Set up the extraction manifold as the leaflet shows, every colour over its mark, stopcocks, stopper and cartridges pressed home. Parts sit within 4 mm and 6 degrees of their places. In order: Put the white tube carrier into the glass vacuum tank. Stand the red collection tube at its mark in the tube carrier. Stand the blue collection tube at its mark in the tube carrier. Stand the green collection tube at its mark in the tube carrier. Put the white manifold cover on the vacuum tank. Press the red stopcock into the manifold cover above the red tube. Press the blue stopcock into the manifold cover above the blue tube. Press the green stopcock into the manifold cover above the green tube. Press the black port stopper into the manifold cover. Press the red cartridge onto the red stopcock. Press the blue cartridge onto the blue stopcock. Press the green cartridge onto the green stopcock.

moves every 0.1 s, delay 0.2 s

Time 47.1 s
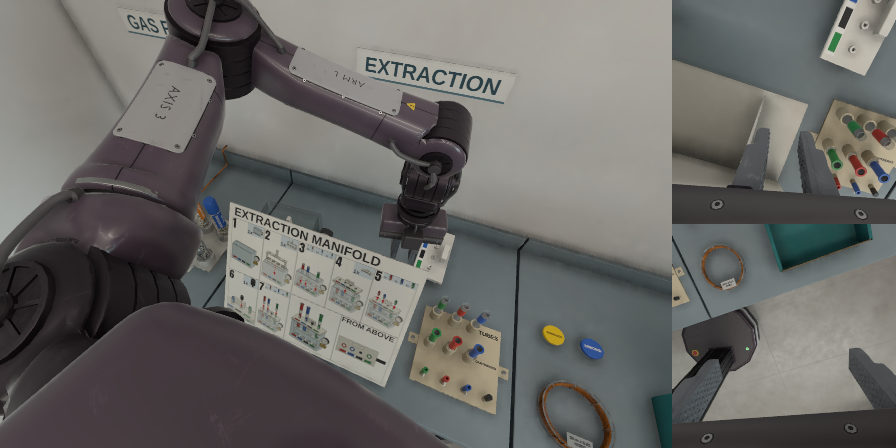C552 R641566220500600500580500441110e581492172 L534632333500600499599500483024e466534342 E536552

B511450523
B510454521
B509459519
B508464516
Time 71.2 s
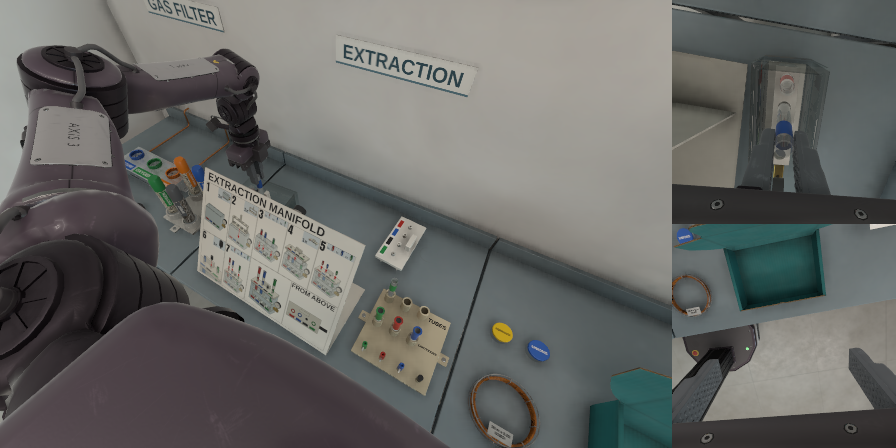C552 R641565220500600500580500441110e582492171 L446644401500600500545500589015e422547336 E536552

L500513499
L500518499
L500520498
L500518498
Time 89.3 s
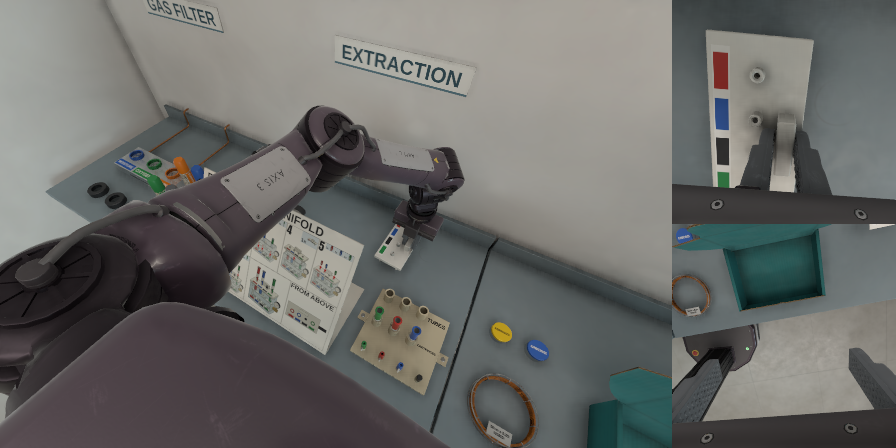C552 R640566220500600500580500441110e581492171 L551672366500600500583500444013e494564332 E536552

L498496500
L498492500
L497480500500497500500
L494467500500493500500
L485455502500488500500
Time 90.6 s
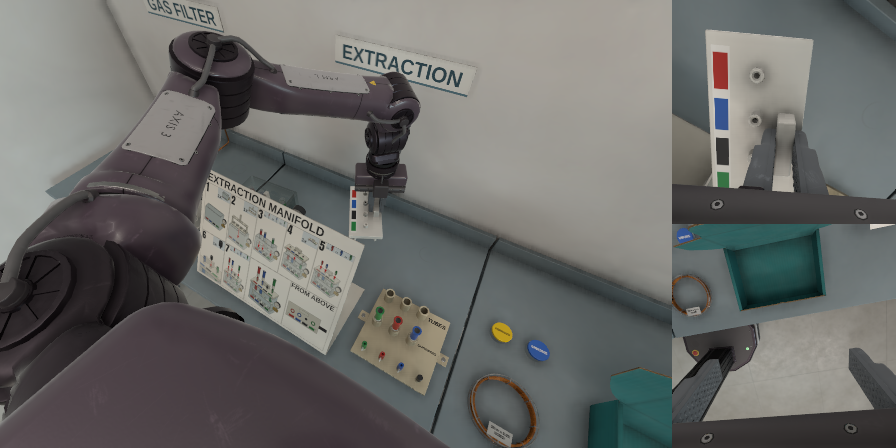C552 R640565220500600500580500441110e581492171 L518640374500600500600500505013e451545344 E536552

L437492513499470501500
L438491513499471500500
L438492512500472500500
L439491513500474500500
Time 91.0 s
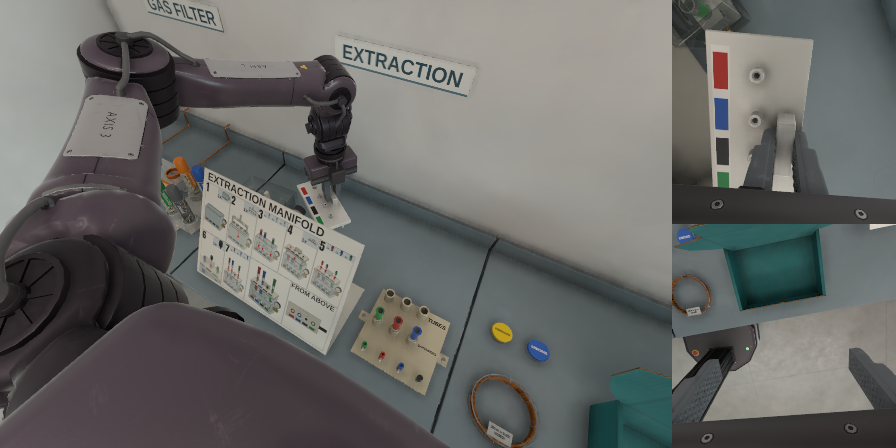C552 R641566220500600500580500441110e581492171 L490637381500600500587500550013e430546339 E536552

L439492513500476501500
L442492512500479501500
L448492510500483500500
L459493507500488500500
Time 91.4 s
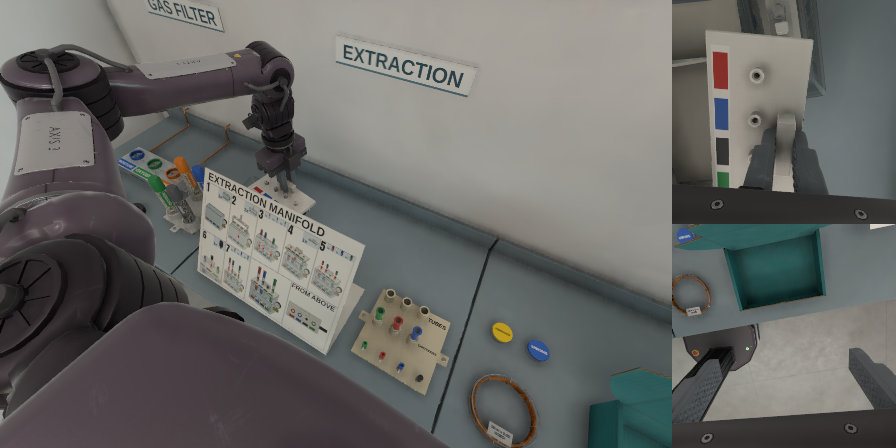C552 R641565220500600500580500441110e582492171 L463634387500600500560500580013e415548332 E536552

L471495505500492500500
L484497503500496501500
L493497501
hold
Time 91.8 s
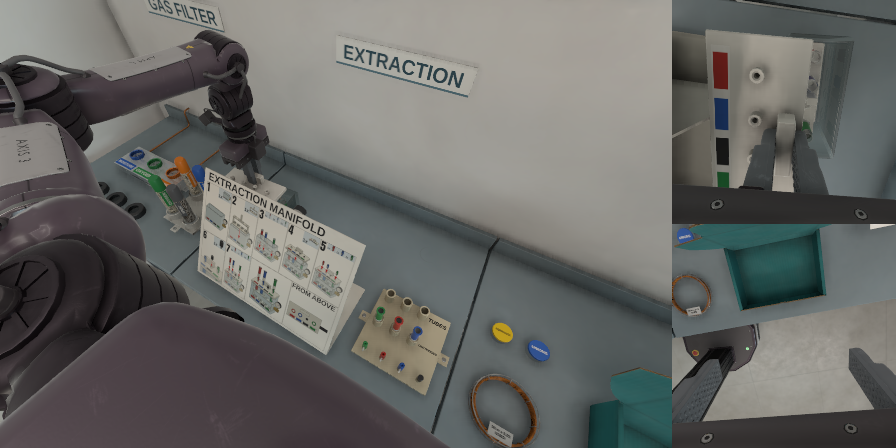C552 R641565220500600500580500441110e582492172 L447632391501600500546500589013e411549328 E536552

hold
L500499498
hold
L500499498500499500500
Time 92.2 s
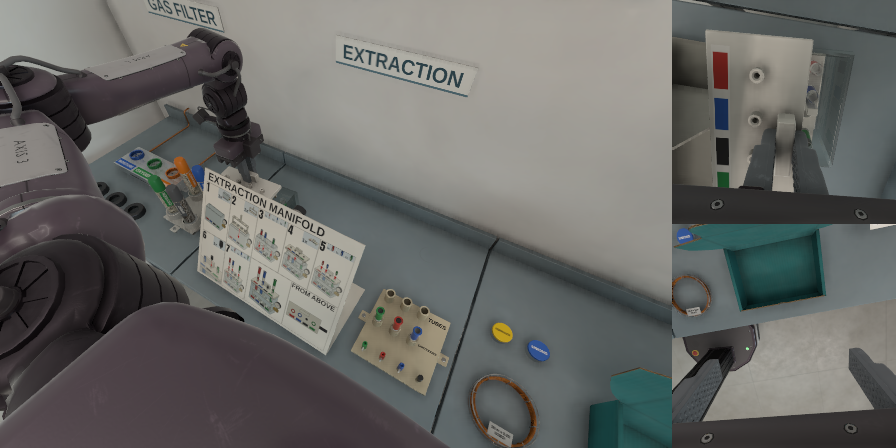C552 R641565220500600500580500441110e582492171 L446631391500600500546500589013e410549328 E536552

hold
L502500503
L505504509
L509508514e519495513
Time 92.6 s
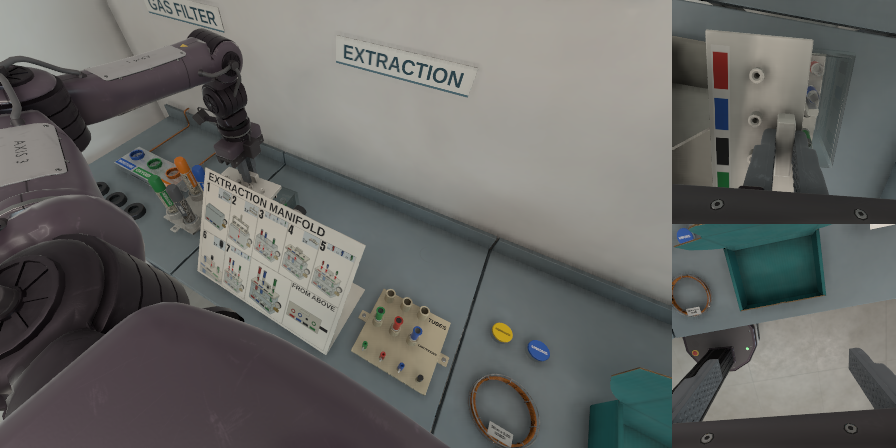C552 R641565220500600500580500441110e582492172 L446631391500600500545500589013e411549329 E536552

L510509518501500500500
L511506520
L509507517501500501500
L507508513
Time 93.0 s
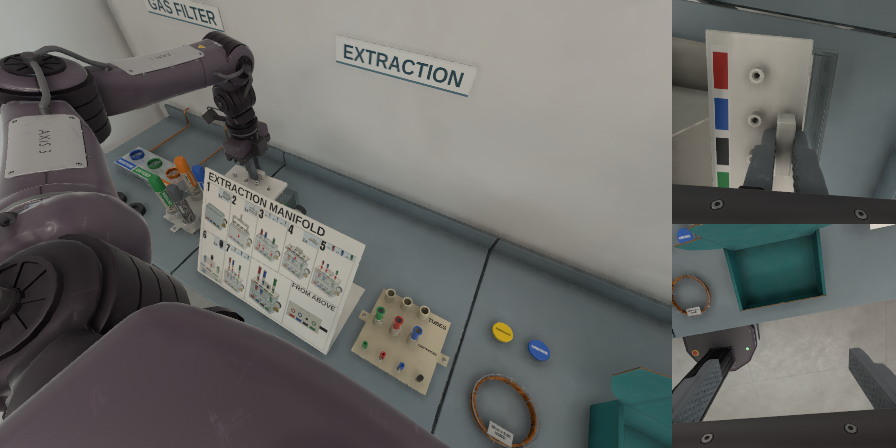C552 R641565220500600500580500441110e582492172 L450635399500600500545500589013e420547335 E536552

L505508508
L503507504
L501506501
L500506499
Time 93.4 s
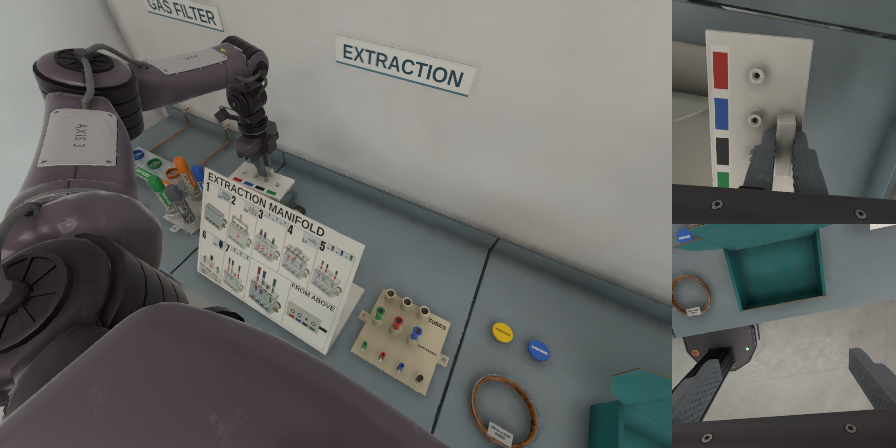C552 R641565220500600500580500441110e581492171 L453639404499600501545499589013e426549338 E536552

L500505499
L500506498
L500509498
L500512498
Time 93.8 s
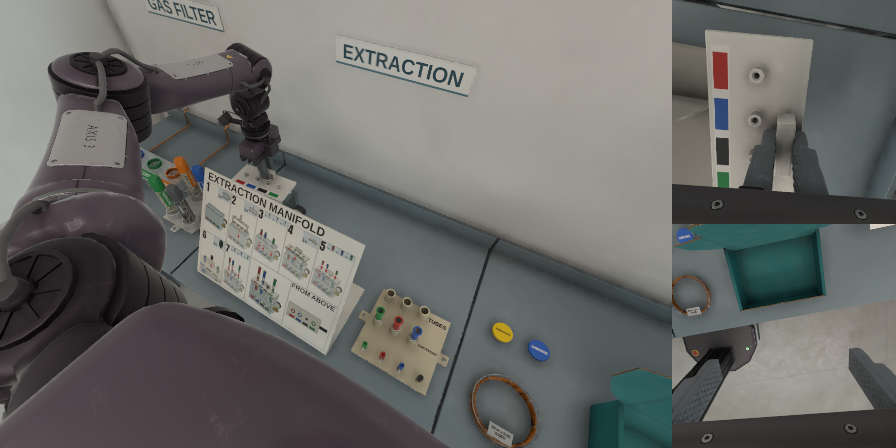C552 R641565220500600500580500441110e581492171 L453642405499600501545500589013e428550339 E536552

L498514499
L497514500
L496513500
L496513500
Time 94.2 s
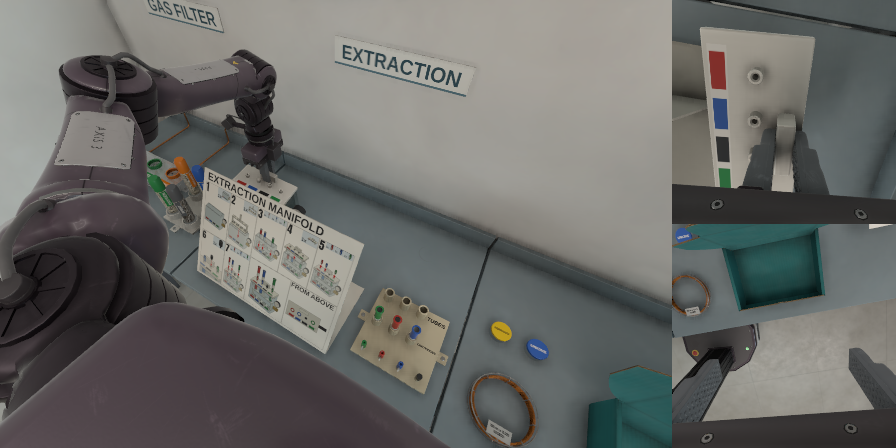C552 R641566220500600500580500441110e581492173 L453645406498600501545500589014e428551340 E536552

hold
hold
hold
hold
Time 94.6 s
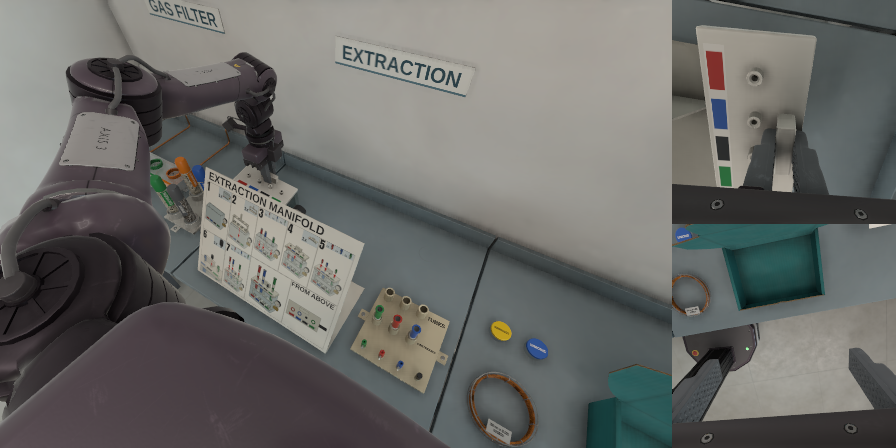C551 R641566221500600500580500441110e581492174 L454645407499600502545499589013e429552341 E536552

L497506499
L498499499
L498495499499500497500
L499491498498500495500
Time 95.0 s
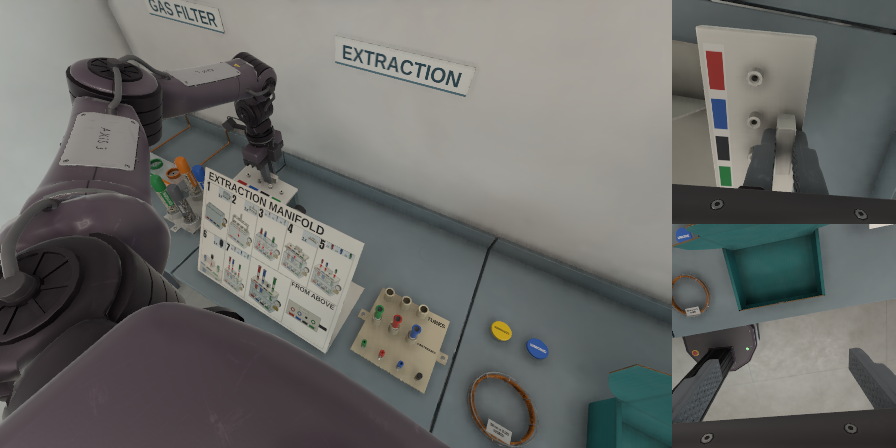C552 R641566221500600500580500441110e581492173 L454645406499600501545499589013e429551340 E536552

L499489497497501495500
L499489497497501495500
L500492497497501495500
L500494498498501496500
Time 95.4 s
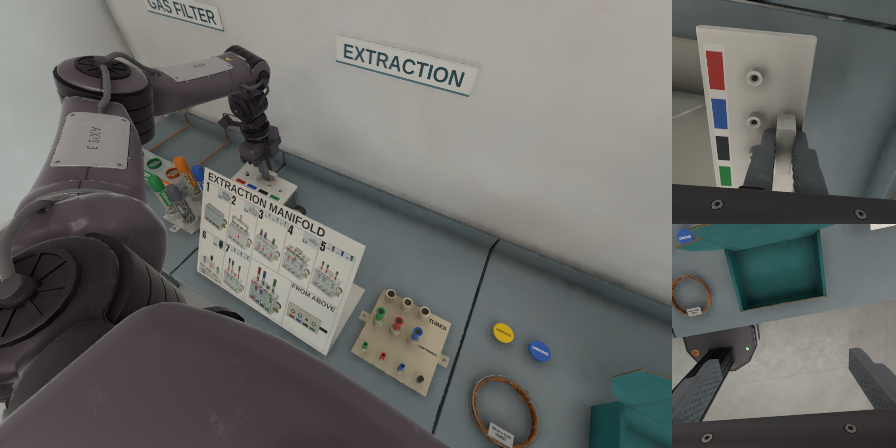C552 R641565220500600500580500441110e581492171 L454642405505600497546500589013e428550338 E536552

L500497499499500498500
L499499499499500499500
hold
L500498498
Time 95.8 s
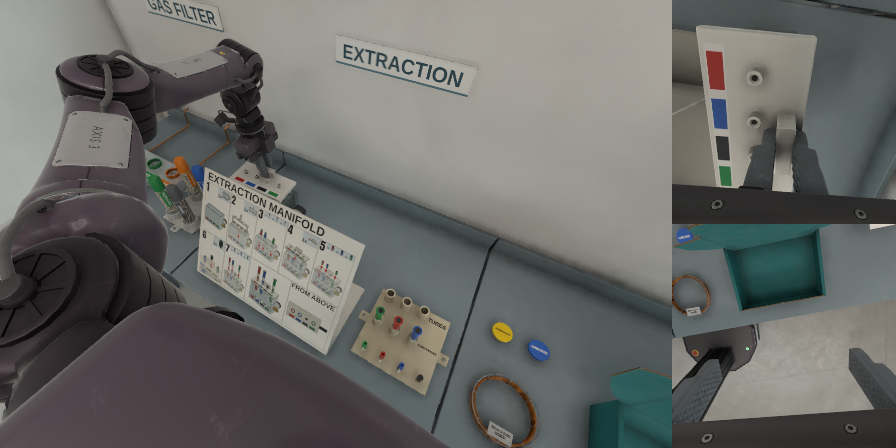C552 R641565220500600500580500441110e581492171 L453641405510599495546500589013e429551339 E536552

hold
L501495498500499498500
L502494498499499496500
L501497498499499497500
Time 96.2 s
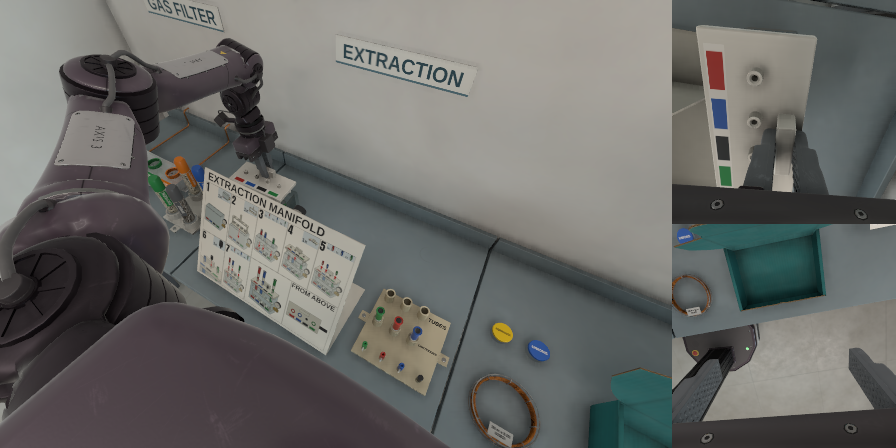C552 R641565220500600500580500441110e581492171 L453640405511599494546500589013e429550339 E536552

L500501498
L500503498
L500503498
hold
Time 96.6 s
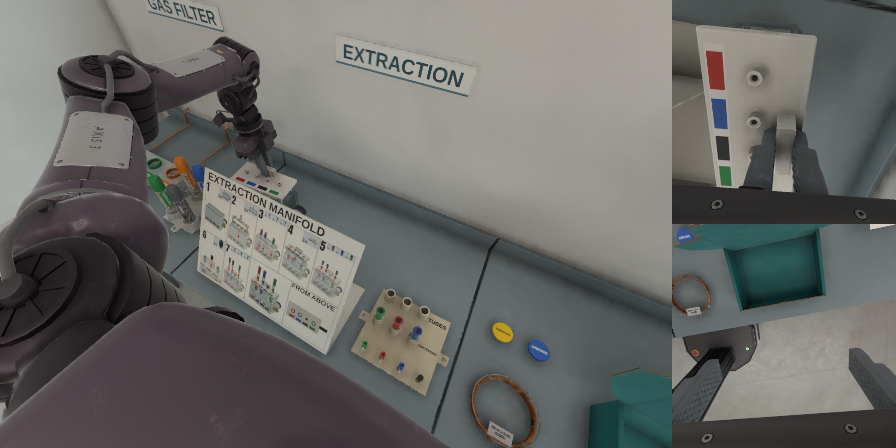C552 R641565220500600500580500441110e582492171 L454640405515599493545499589013e429551339 E536552

hold
hold
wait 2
L502499498
L502499497
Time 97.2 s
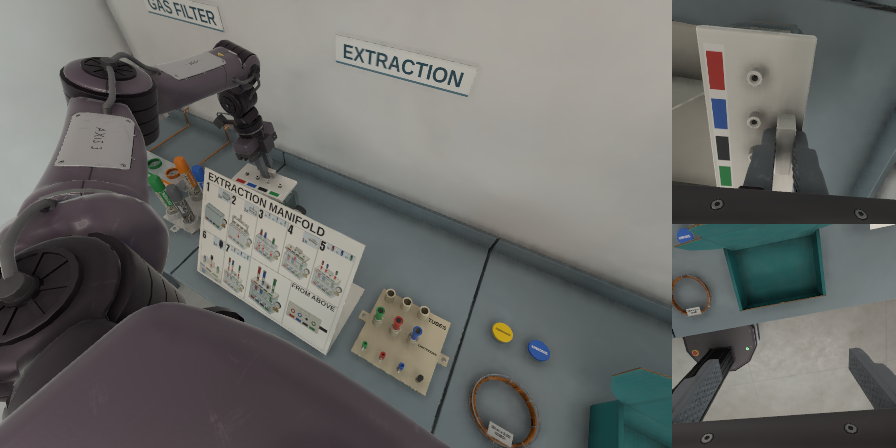C552 R641565220500600500580500441110e581492171 L454641405515599493545499589013e429551339 E536552

L501498497
hold
hold
hold
